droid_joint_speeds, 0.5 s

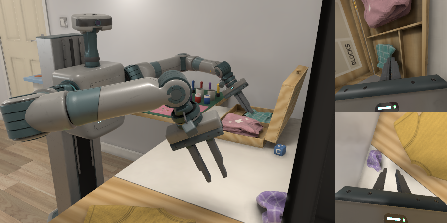R joints 108 46 -95 82 -75 75 -79, 740 -276 146, 30 30 -90, -84 -36 -40, 32. L joints 119 86 -117 116 -108 59 -55, 599 530 42, 62 0 -78, -78 0 -62, 3. Torso joints 466. Base. Camera 980 -897 549, -49 80 -33, 85 52 -1

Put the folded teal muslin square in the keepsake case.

[0.00, 0.00, 0.00, 0.00, 0.00, 0.00, 0.00, 0.75, -0.03, -0.04, 0.00, -0.04, 0.00, -0.04, 0.01, 0.96, 0.000, 0.000, 0.000, 0.000]
